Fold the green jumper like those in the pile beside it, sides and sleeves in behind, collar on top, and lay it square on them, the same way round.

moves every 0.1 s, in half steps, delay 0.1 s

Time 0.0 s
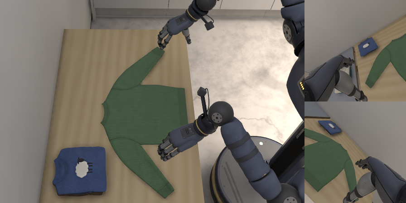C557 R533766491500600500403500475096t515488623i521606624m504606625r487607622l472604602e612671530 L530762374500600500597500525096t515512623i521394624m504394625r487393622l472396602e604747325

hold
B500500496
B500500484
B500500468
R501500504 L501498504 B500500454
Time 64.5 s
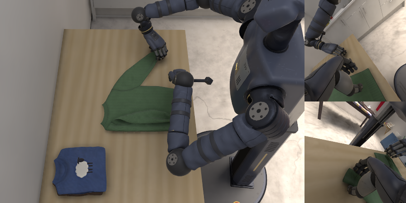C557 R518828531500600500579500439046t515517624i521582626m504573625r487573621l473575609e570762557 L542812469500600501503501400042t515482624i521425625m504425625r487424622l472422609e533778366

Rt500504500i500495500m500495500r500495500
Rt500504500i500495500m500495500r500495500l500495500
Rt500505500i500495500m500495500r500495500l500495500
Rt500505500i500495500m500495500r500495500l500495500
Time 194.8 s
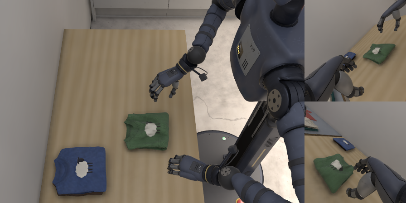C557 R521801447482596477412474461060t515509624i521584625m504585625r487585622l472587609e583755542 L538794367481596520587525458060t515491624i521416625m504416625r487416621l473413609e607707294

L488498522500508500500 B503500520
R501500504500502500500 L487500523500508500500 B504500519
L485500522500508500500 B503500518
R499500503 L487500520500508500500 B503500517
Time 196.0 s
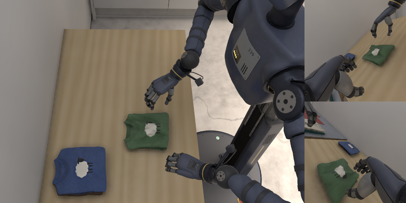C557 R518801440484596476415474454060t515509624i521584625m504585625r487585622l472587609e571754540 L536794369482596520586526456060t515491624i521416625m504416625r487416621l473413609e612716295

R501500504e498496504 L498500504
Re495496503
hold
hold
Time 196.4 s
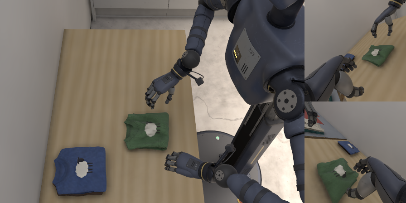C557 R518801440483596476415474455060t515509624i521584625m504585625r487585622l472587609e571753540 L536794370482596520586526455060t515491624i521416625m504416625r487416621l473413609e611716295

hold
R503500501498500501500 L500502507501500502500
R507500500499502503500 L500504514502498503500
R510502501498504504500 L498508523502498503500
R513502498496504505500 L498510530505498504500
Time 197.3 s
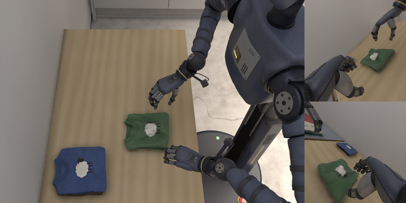C557 R522802440476593472415466460060t515509624i521584625m504585625r487585622l472587609e581755540 L535797381475594525585533459060t515491624i521416625m504416625r487416621l473413609e612730301

R518508498495506511500 L497518543508496509500
R518508498494506509500 L497520543507496510500
R518510498492506510500 L497520543507496510500
R515510497493506512500 L495520544509496511500e521554543
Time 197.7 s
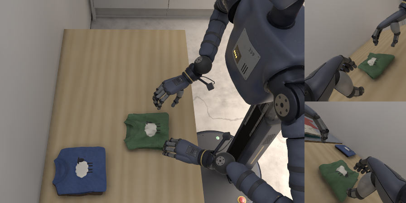C557 R526803439468590470416458465060t515509624i521584625m504585625r487585622l472587609e592756537 L534801390468590529583542464060t515491624i521416625m504416625r487416621l473413609e616742308

R515512497493508512500 L495522544510494512500e531556551
R512514497493508514500 L496522541510494512500e542556561
R510518493496508512500 L496524538507494510500e540552565
R509520492498506508500 L496526538501492509500e534548566
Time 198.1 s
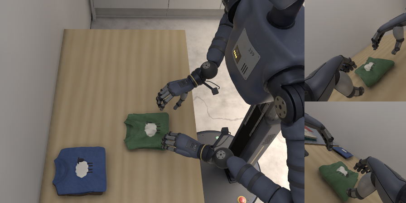C557 R529806439458584467419449472060t515509624i521584625m504585625r487585622l472587609e602757531 L532806399459585534581551471060t515491624i521416625m504416625r487416621l473413609e623754321

R506524491498506508500 L495528539499492510500e533546572
R506530491499508510500 L492528539500492512500
R506534491499510510500 L493530533502492511500
R505534489500510512500 L494532528499490510500e533530583
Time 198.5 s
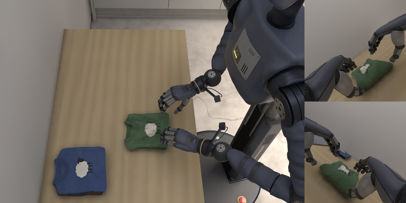C557 R530812437450581469421443477060t515509624i521584625m504585625r487585622l472587609e605760525 L530812408450581532578558476060t515491624i521416625m504416625r487416621l473413609e632764339

R502534492501506509500 L494532520500492507500
R497532492 L492530513
R494528494500502500500 L491526504499500503500
R491520497 L496520501
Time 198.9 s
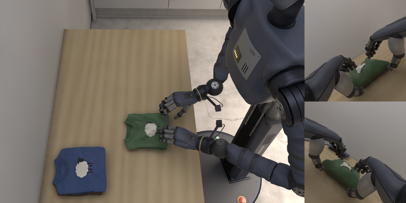C557 R530819435445578471423439480060t515509624i521584625m504585625r487585622l472587609e604763521 L529819412446578530577561479060t515491624i521416625m504416625r487416621l473413609e630767344

L499510498
R500502500 L500502500
hold
hold
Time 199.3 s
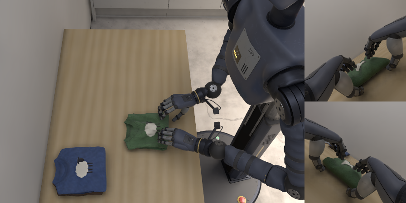C557 R529821435445578472423439481060t515509624i521584625m504585625r487585622l472587609e603764520 L529821411445578530576561479060t515491624i521416625m504416625r487416621l473413609e628767344

hold
hold
R500502500 L500502500
R497502499
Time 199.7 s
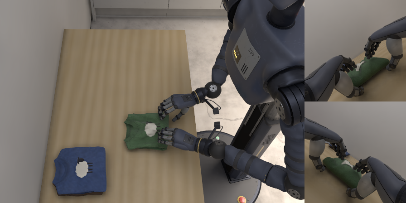C557 R529821435445578472423439481060t515509624i521584625m504585625r487585622l472587609e603764520 L528821412445578530576561479060t515491624i521416625m504416625r487416621l473413609e628767344

R497502499
R497502499
R499504498
L498500501
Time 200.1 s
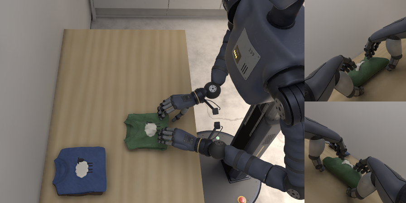C557 R528822434445578472423439481060t515509624i521584625m504585625r487585622l472587609e603764520 L528821411445578530576561479060t515491624i521416625m504416625r487416621l473413609e628767343

R499502498
R497502499
R497502499 L500502500
hold
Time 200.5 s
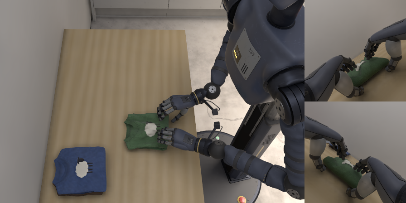C557 R528822434445578472423439481060t515509624i521584625m504585625r487585622l472587609e602764519 L528821412445578530576561479060t515491624i521416625m504416625r487416621l473413609e628767344

R500502500
R500502500
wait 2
R497504499t500507500i500494500m500493500r500493500l500493500 L497502499t500493500i500506500m500507500r500507500l500506500
R496504501498498501500t500512500i500488500m500488500r500488500l500488500 L494504499t500488500i500512500m500512500r500512500l500512500
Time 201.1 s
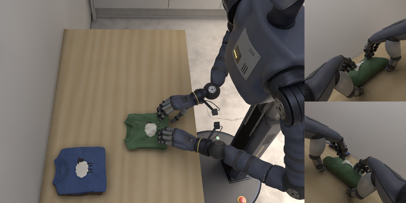C557 R528823434445579472423439481057t515511624i521583625m504583625r487584622l472585609e602765519 L528822412445578530576561479058t515490624i521417625m504417625r487417621l473414609e628767344

R494504502t500512500i500488500m500488500r500488500l500489500 L493504500t500488500i500512500m500512500r500512500
R496504501500500500500t500501500i500499500m500499500r500495500l500495500 L493506500t500490500i500505500m500505500r500505500l500509500
R494504499t500507499i500496499m500498499r500495500l500495500 L494506499t500497500i500505500m500504500r500504500l500504500
Rt500503500i500496500m500496500l500497500 L494504499t500497500m500503500l500503500
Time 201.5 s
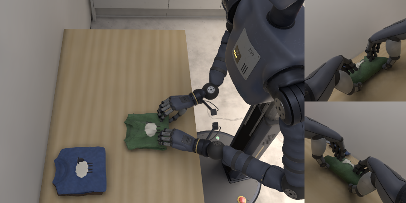C557 R526824434445578471423439481040t515520624i521575625m504575625r487573622l472574609e601765519 L527823411445578530576561479035t515477625i521428626m504428625r487428621l473427609e626768343

R496502501m500495500 L494504499502498499500m500502500r500507500l500505500
R496504501t500501500i500499500m500499500r500497500l500497500 L496504501t501491498i500505499m500503499r500507500l500506500
R496504501t501511498i500495499m500498499r500496500l500495500 L496504501t500499500i500500499m500501500r500499500l500499500
R496504501t501518496i500491498m500496499r500496500 L494506499i500499500r500497500l500497500
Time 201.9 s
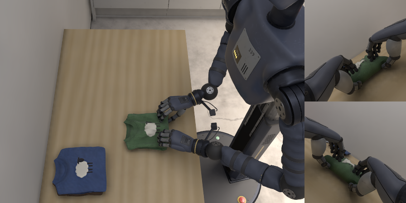C557 R525824434445578471423439481029t515526624i521569625m504571625r487568622l472570609e600765519 L526824411445578530577561480025t515472624i521433625m504432625r487434622l473432609e625768344

R496504501t501514497i500493499 L493506500r500496500
R496504501t500505499r500497500l500498500 L494504499m500499500
Rt500498501m500498500r500496500l500497500 L497502499
Rt499496501i500500501
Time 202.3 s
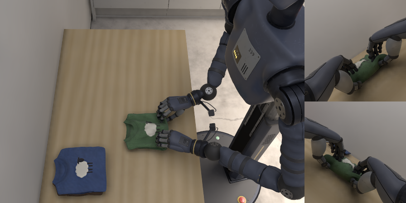C557 R525825434445578471423439481014t516536622i521564624m504567624r487564622l472566609e599766519 L524825411445578530577561480030t515475625i521430625m504431625r487430622l473428609e623768344

Rt499496501l501497500
Rr500498500
Rt500498501m500500501l500498500
Rt500498501
hold
Rm500499500r500499500l500499500
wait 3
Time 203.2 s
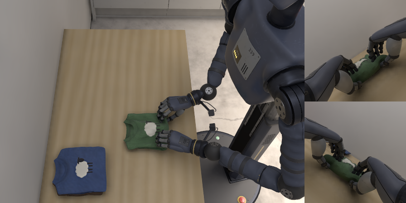C557 R525825434445578471423439481020t515530624i521564625m504565625r487560622l472562609e600766519 L524825411445578530577561480030t515476625i521430625m504430625r487430622l473428609e623768344

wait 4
Rt500499500
hold
hold
hold
R497500499t500506499i500497499m500498499 L497502499498502501500t500494500i500505500m500505500r500505500l500505500
R496502501t501516496i500492498m500496499 L496502501
R493504500t502525491i499488496m500493498 L494502499i500505500m500505500r500505500l500505500
R493502500t503524491i499487496m500493498r500498500l500499500 L494502499t500495500i500505500m500505500r500505500l500505500
R493502500m500493498l500498500 L494504499t500496500i500505500m500505500r500505500l500506500
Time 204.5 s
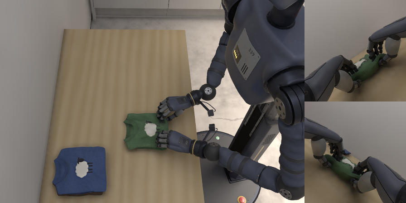C557 R524825434445578471423439481007t516540622i521561624m504562625r487560622l472562609e599766518 L524825411445578530576561479020t515470625i521435625m504436625r487435622l473433610e622768343

R494502502t502519492i500487496r500498500 L496504501t500495500i500506500m500505500r500505500l500506500
R494504502t502519491i500486495m500493497r500497499l500498500 L496502501t500495500i500506500m500505500r500505500l500506500
R493504500t502520491i500485495m500493497l500498500 L496502501t499494500i500506500m500505500r500505500l500506500
R493504500 L494504499t499493499i500507499m500506499r500505500l500506500
